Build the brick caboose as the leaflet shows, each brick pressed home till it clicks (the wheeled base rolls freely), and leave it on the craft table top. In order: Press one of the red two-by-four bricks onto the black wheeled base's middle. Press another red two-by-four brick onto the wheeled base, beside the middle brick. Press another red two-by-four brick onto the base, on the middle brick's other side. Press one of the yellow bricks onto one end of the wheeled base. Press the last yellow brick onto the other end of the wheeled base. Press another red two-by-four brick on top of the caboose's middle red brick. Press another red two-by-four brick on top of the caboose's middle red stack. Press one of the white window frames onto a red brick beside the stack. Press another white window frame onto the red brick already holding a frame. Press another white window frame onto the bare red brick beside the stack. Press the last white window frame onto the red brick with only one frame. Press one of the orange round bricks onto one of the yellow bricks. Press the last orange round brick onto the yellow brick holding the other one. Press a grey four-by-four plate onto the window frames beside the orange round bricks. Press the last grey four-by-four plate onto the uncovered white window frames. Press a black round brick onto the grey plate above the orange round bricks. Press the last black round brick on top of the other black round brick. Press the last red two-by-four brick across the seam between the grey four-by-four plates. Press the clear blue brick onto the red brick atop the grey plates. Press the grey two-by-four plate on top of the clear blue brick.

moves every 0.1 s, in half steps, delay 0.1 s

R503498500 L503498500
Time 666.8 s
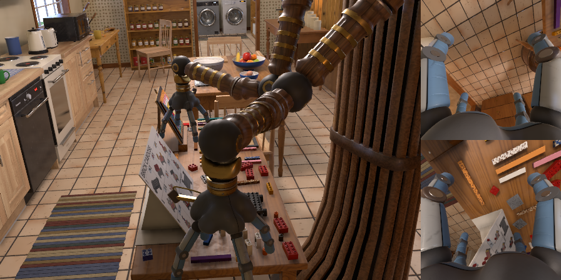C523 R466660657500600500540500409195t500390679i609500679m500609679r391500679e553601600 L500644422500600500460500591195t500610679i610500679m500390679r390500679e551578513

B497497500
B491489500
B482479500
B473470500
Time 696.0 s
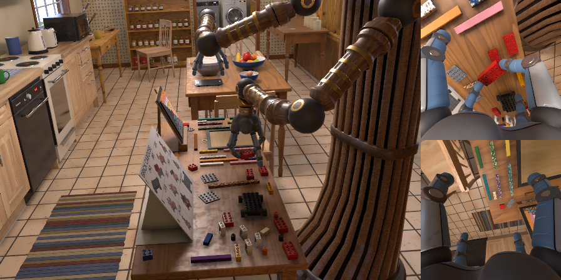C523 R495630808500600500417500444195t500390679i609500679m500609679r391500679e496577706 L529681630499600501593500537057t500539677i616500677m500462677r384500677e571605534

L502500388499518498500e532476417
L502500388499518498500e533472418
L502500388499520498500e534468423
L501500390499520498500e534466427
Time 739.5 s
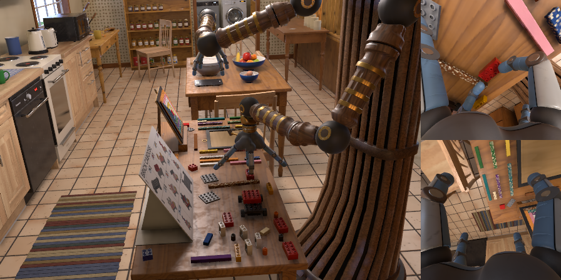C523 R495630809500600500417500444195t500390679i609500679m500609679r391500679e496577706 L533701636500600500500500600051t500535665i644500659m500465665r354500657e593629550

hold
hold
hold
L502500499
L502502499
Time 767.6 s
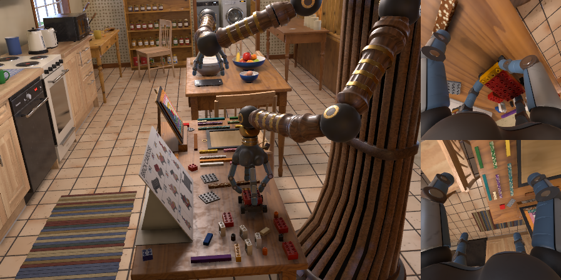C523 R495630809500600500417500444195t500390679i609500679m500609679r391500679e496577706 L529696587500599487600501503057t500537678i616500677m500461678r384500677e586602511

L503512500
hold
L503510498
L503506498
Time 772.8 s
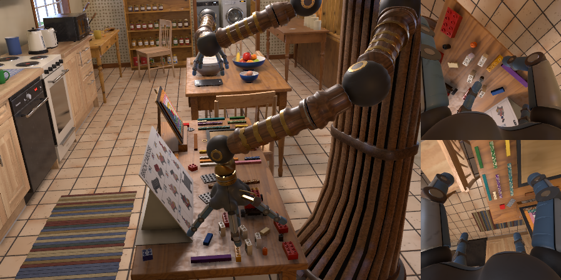C523 R495630809500600500417500444195t500390679i609500679m500609679r391500679e496577706 L511688507515599500495500400077t500548679i643500660m500452679r354500658e590567485

L502512496e487506509
L503504498
hold
hold
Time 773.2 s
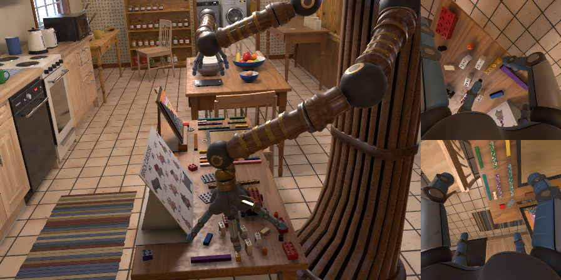C523 R495630809500600500417500444195t500390679i609500679m500609679r391500679e496577707 L511690506515599499496500400077t500548679i643500660m500452679r354500658e590568486

hold
L502506499
L502514499
L501522502
L501528502501500502500
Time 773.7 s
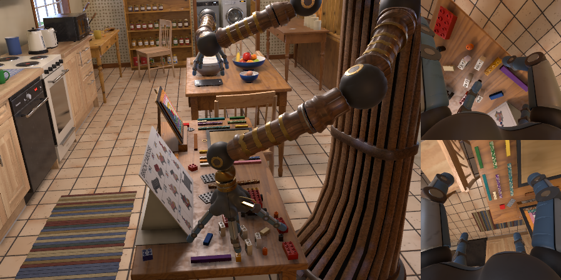C523 R495630809500600500417500444195t500390679i609500679m500609679r391500679e496577707 L511693506515599499496500400077t500548679i643500660m500452679r354500658e589570487

L503532500
L503532500
L503530500
L502522499
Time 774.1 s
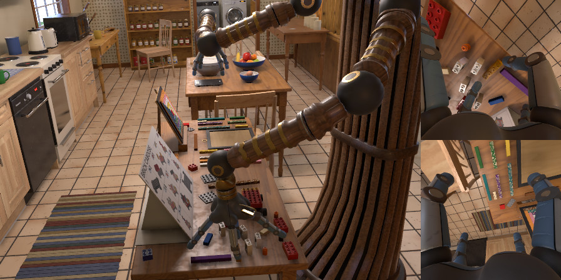C523 R495630809500600500417500444195t500390679i609500679m500609679r391500679e496577706 L511700507514599500496500400077t500548679i643500660m500452679r354500658e589575490

L502514499
L503508500
hold
hold
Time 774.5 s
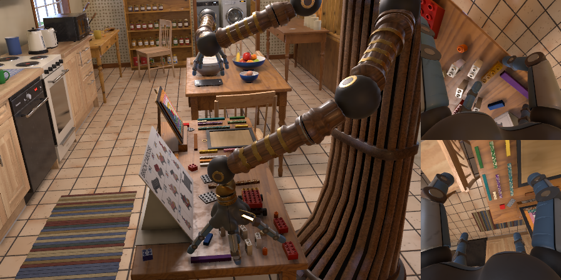C523 R495630809500600500417500444195t500390679i609500679m500609679r391500679e496577707 L511703507514599499496500400077t500548679i643500660m500452679r354500658e588577491

Lt500497500i503500497m500503500
Lt500495500m500505500
Lm500505500
Lt500495500m500505500
Lt500495500m500505500
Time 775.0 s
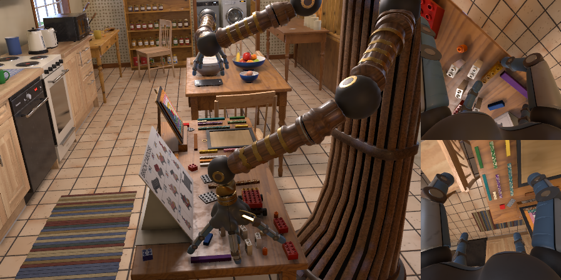C523 R495630809500600500417500444195t500390679i609500679m500609679r391500679e496577706 L511703507514599499496500400068t500544679i642500661m500457679r354500658e588577491

Lt500495500m500505500
Lt500495500m500505500
Lt500497499i503500497m500506498
Lt500490495i500500499m500517493r505500504
Lt500483492i496500503m500526488r507500506
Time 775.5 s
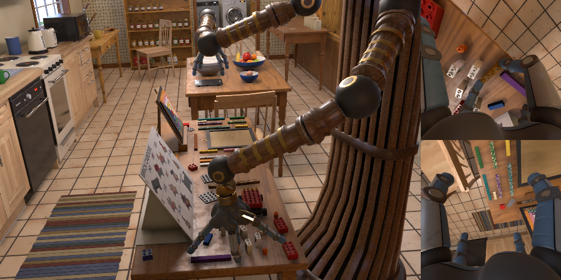C523 R495630809500600500417500444195t500390679i609500679m500609679r391500679e496577706 L511703507514599499496500400060t500540679i642500661m500460680r354500658e588577491

Lt500481491i494500505m500527487r508500506
L502496499t500481492i494500504m500528487r508500506
L502490499i496500503r508500506e491492501
L502482499i496500502r508500505
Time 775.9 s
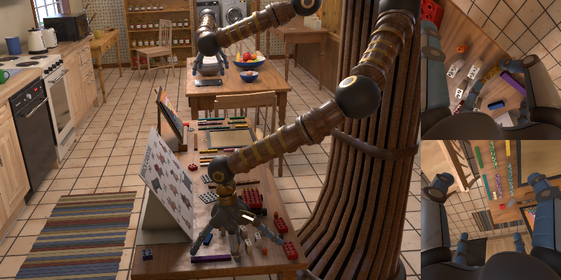C523 R495630809500600500417500444195t500390679i609500679m500609679r391500679e496577707 L511702507514599499496500400058t500538678i633500668m500461678r364500665e588576490

L503476500i494500504r508500505
L504468499i496500502r508500505
L502462499i494500503r508500505
L502462499r509500505
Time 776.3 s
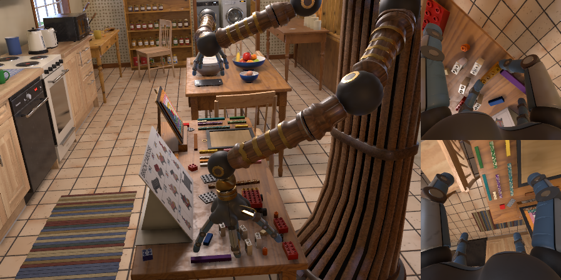C523 R495630809500600500417500444195t500390679i609500679m500609679r391500679e496577707 L511698507514599499496500400058t500538678i628500671m500461678r372500671e589573488

L503466500i494500503r508500504
L502474499i494500503
L502482499i494500503r505500502e493490500
Le492494503
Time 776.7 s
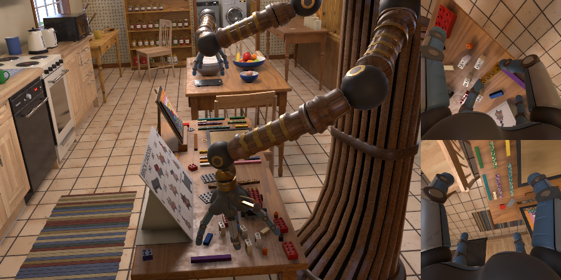C523 R495630809500600500417500444195t500390679i609500679m500609679r391500679e496577707 L511690507514599499496500400058t500538678i620500675m500461678r382500676e590568486

Li496500501
hold
hold
L503492500502496499500
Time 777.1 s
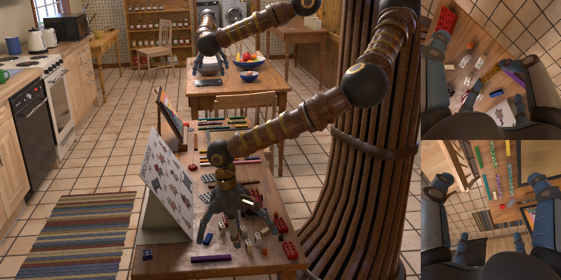C523 R495630809500600500417500444195t500390679i609500679m500609679r391500679e496577707 L511690507514599499496500400058t500538678i615500677m500461678r385500677e590568486

L504484502500488500500
L506476505500480500500
L509472513500476500500
L512474524500470500500
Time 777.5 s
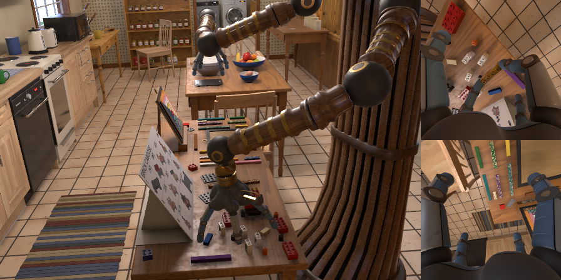C523 R495630809500600500417500444195t500390679i609500679m500609679r391500679e496577707 L512685508514599501509500400058t500538678i615500677m500461678r385500677e592566484

L514478534500466500500e507494495
L518484539500464500500e505498497
L519490541502464499500e506504498
L517496542503464500500e509510499
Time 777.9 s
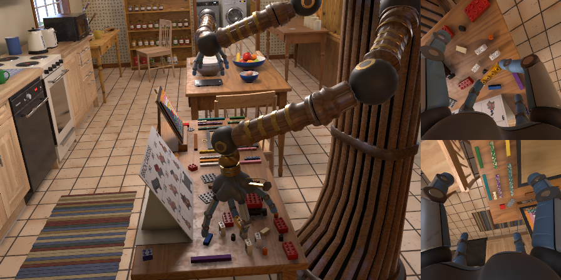C523 R495630809500600500417500444195t500390679i609500679m500609679r391500679e496577707 L515682517513599505536500407058t500538678i615500677m500461678r385500677e594565482

L517496542501464502500
L520498542500464500500
L520498542502464499500
L517498542502464499500
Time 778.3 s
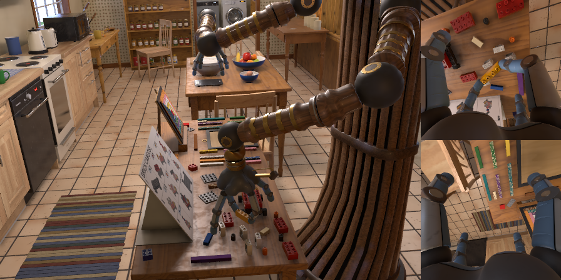C523 R495630809500600500417500444195t500390679i609500679m500609679r391500679e496577706 L518681526511599508560500420058t500538678i615500677m500461678r385500677e598568481

L517496542502464499500
L520498542500464500500e507510500
L520498542500464500500
L520496542503464500500
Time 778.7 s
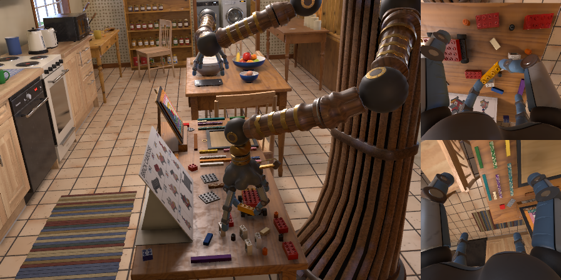C523 R495630809500600500417500444195t500390679i609500679m500609679r391500679e496577706 L522681536508599511580500440058t500538678i615500677m500461678r385500677e600571481

L520496542503464500500
L519498541500464500500
L518500543500466500500
L518500543500466500500e505518507
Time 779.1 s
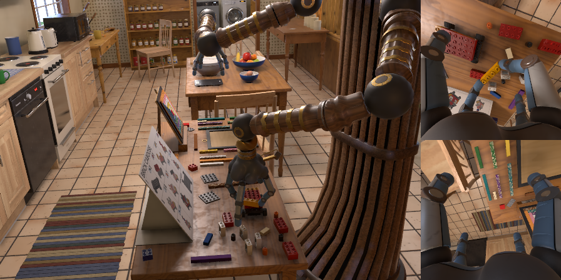C523 R495630809500600500417500444195t500390679i609500679m500609679r391500679e496577706 L525681546505599513594500465058t500538678i615500677m500461678r385500677e604575481

L520502542500464500500e505520507
L518508539500466500500e509526509
L516512533503470500500e508530511
L513518525503478500500
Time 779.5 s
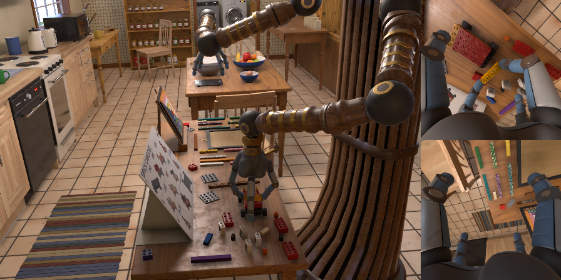C523 R495630809500600500417500444195t500390679i609500679m500609679r391500679e496577706 L528682554501599514599500490058t500538678i615500677m500461678r385500677e606580483

L511524519500486500500
L506524513
L503518505
L503508500
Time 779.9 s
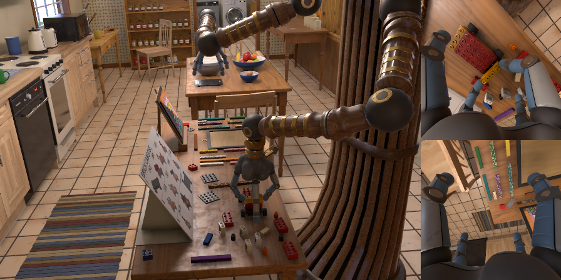C523 R495630809500600500417500444195t500390679i609500679m500609679r391500679e496577706 L529687557501599514600500496058t500538678i615500677m500461678r385500677e606585485

hold
hold
L503502498500498500500
L503508498498498501500
L503514500
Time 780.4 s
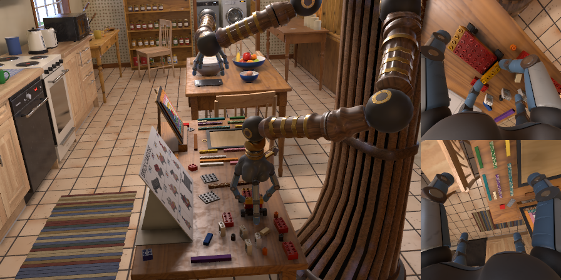C523 R495630809500600500417500444195t500390679i609500679m500609679r391500679e496577706 L530688557501599514600500497058t500538678i615500677m500461678r385500677e606585485

L503516500
L502516499
L502512499
L503508500
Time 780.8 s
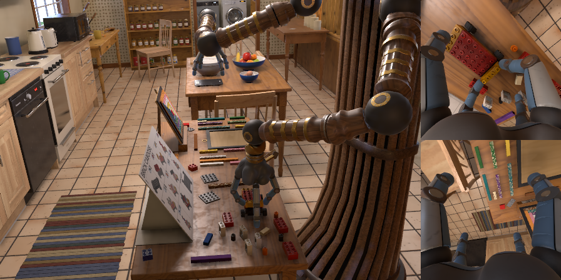C523 R495630809500600500417500444195t500390679i609500679m500609679r391500679e496577706 L530692557500599513600500497058t500538678i615500677m500461678r385500677e606587486

L503504500
L503502500
L502502503
L502504503
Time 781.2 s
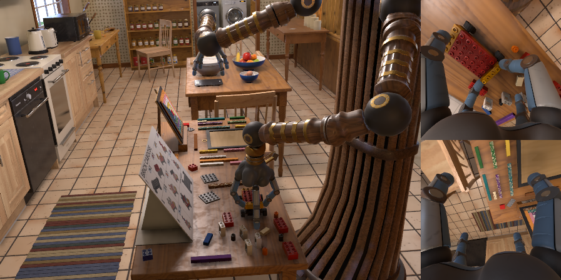C523 R495630809500600500417500444195t500390679i609500679m500609679r391500679e496577706 L530693558500599513600500497058t500538678i615500677m500461678r385500677e606588487

hold
L503502500
L503502500
L503502498
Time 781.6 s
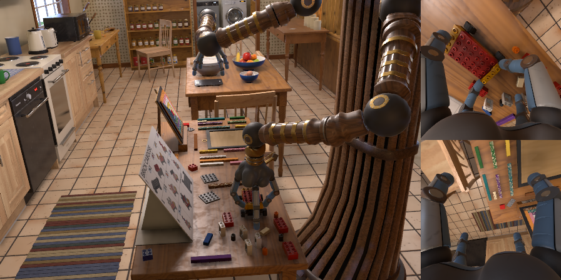C523 R495630809500600500417500444195t500390679i609500679m500609679r391500679e496577706 L530694558500599513600500497058t500538678i615500677m500461678r385500677e606588487

L503502498
hold
hold
L503502500
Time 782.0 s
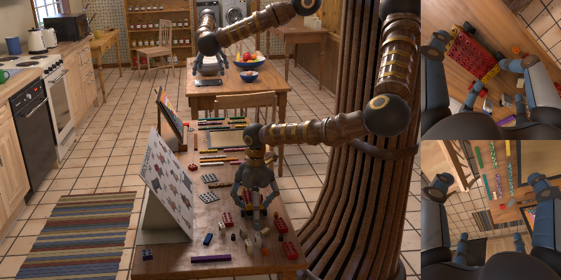C523 R495630809500600500417500444195t500390679i609500679m500609679r391500679e496577706 L530694558500599513600500497057t500538678i615500677m500461678r385500677e606589487

L503506500
L502508499
L502508499
L502510499
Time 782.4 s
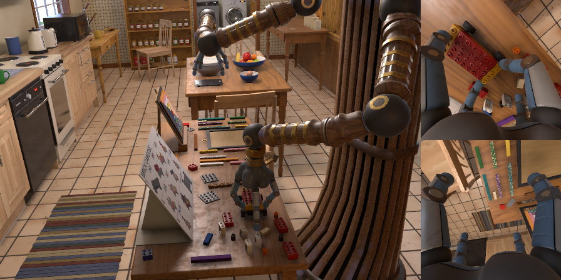C523 R495630809500600500417500444195t500390679i609500679m500609679r391500679e496577706 L530695558500599514600500497057t500538678i615500677m500462678r385500677e606589487

L503514498
L503514498
L503512498
hold
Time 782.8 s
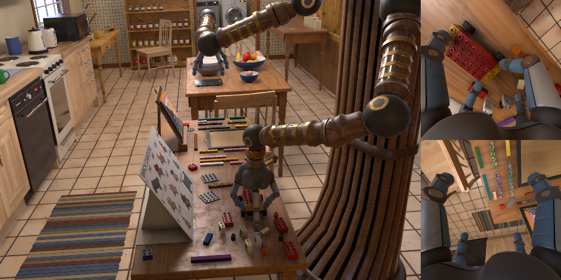C523 R495630809500600500417500444195t500390679i609500679m500609679r391500679e496577706 L530696558500599514600500497057t500538678i616500676m500462678r385500677e606589488

hold
L503508500
L503504500
L503502498
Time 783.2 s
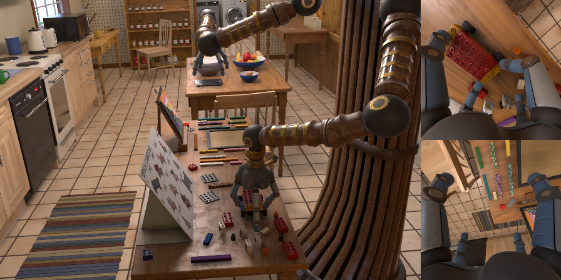C523 R495630809500600500417500444195t500390679i609500679m500609679r391500679e496577706 L530695558500599514600500497057t500538678i616500676m500462678r385500677e606590488

L503498498m498527488
hold
hold
hold
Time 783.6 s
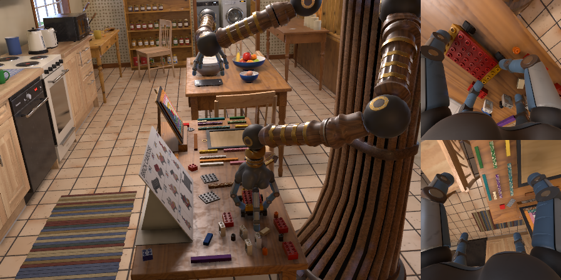C523 R495630809500600500417500444195t500390679i609500679m500609679r391500679e496577706 L530695558500599514600500497057t500538678i616500676m500462678r385500677e607589488

Lt500486494m499521491
Lt500495499m500507498
Lt500501500m500499500
Lt500501500m500499500
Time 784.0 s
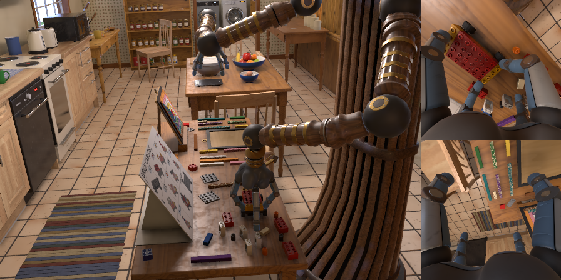C523 R495630809500600500417500444195t500390679i609500679m500609679r391500679e496577706 L530695558500599514600500497059t500539678i616500676m500461678r385500677e607589488

Lt500502500m500499500
Lt500502500m500498500
Lt500505500i507500497m500495500r493500497
Li517500491m500495500r482500490
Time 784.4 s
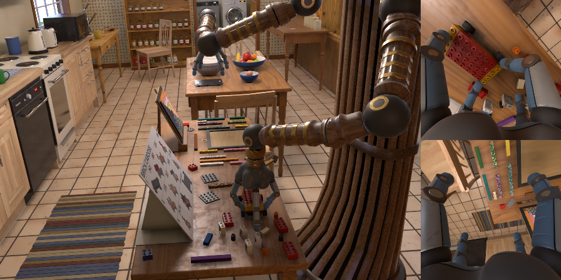C523 R495630809500600500417500444195t500390679i609500679m500609679r391500679e496577706 L530695558500599514600500497064t500542679i616500676m500458679r385500677e607589488

Li523500487r480500488
Li520500487r481500488
Lt500501500i513500490r485500489
L502494499i508500493r490500492e490492500
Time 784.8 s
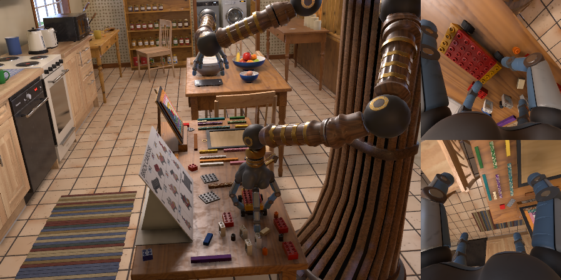C523 R495630809500600500417500444195t500390679i609500679m500609679r391500679e496577706 L530695558500599513600500497072t500546678i639500663m500454679r362500664e607589488

L502486499
L502474499r497500497
L503464498500496500500t500502500i502500499m500498500
L507460493500484500500
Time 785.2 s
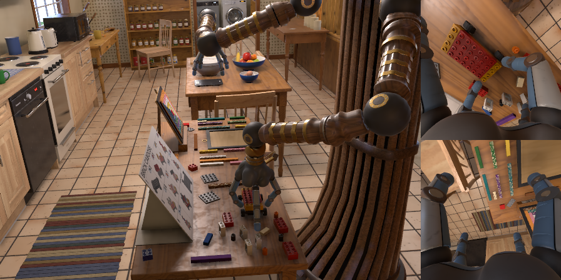C523 R495630809500600500417500444195t500390679i609500679m500609679r391500679e496577706 L530692558500599513600500497073t500546679i645500658m500454679r355500658e606587487

L510460486500472500500
L513468474500466500500
L517478466502464499500e538500485
L521488463502464499500
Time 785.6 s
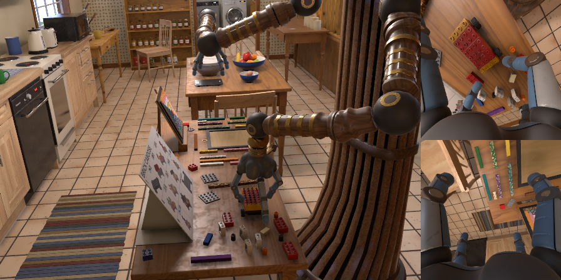C523 R495630809500600500417500444195t500390679i609500679m500609679r391500679e496577706 L532684554497599513598500519077t500548679i646500658m500452679r354500657e615586482

L521492461500464500500
L521496461500464500500
L520498459500464500500
L521498461500464500500
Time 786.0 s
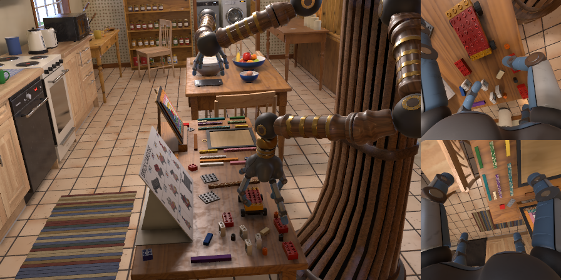C523 R495630809500600500417500444195t500390679i609500679m500609679r391500679e496577706 L535682545494599512589500546077t500548679i646500658m500452679r354500657e626589481

L521498461500462500500e545508498
L522500458500462500500
L522500458500464500500
L521500461500464500500
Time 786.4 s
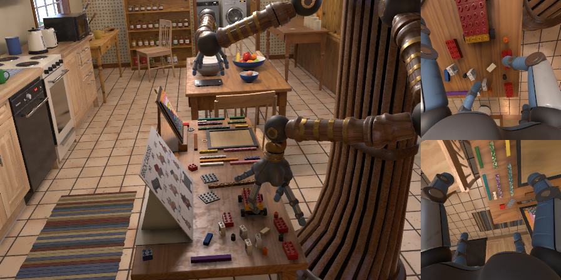C523 R495630809500600500417500444195t500390679i609500679m500609679r391500679e496577706 L540682536491599510572500569077t500548679i646500658m500452679r354500657e638591481

L521498461498464501500
L521500461498464501500
L522500458500464500500e536510506
L520500459500464500500e533508506
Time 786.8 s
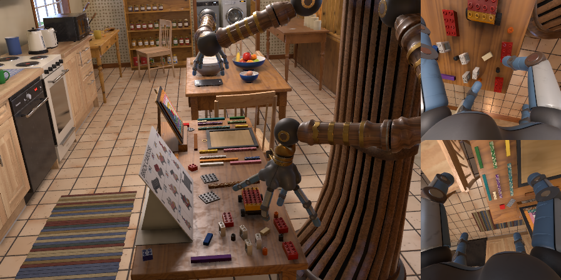C523 R495630809500600500417500444195t500390679i609500679m500609679r391500679e496577706 L544682528488599507550500587077t500548679i646500658m500452679r354500657e648594482

L521498461499464498500
L521500461500464500500
L520502459500464500500
L521504461500464500500
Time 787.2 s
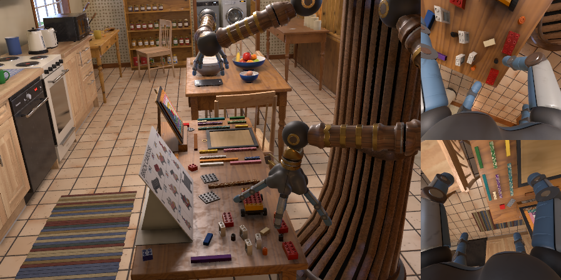C523 R495630809500600500417500444195t500390679i609500679m500609679r391500679e496577706 L548682519486599504524499597077t500548679i646500658m500452679r354500657e657597485

L520506462498464501500
L517512466498466501500e522516514
L516518471499470498500
L514526478499476498500
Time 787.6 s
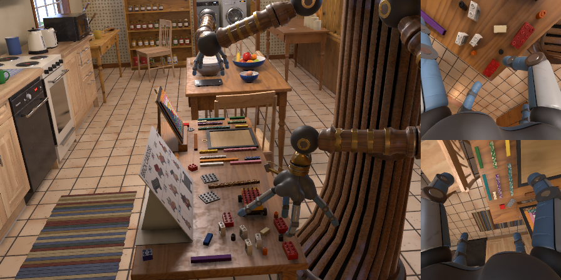C523 R495630809500600500417500444195t500390679i609500679m500609679r391500679e496577706 L551684511486599500497500600077t500548679i646500658m500452679r354500657e663601488

L510528483500484500500
L506524491
L504518495
L503510498498500501500
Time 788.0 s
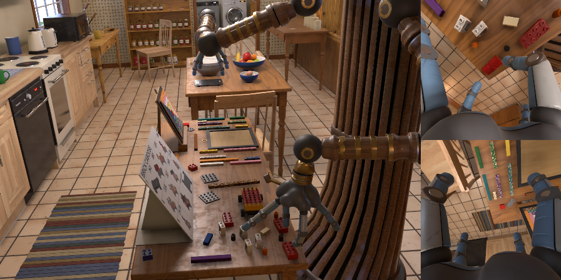C523 R495630809500600500417500444195t500390679i609500679m500609679r391500679e496577706 L553690508486599499487499599077t500548679i646500658m500452679r354500657e664604491

hold
hold
hold
L502506499
L502514499
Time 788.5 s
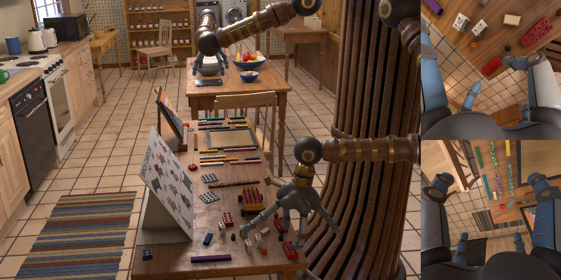C523 R495630809500600500417500444195t500390679i609500679m500609679r391500679e496577706 L553691507486599498487500599077t500548679i646500658m500452679r354500657e664604491

L502522499
L502526496
L503532498500502500500e490504502
L502534499
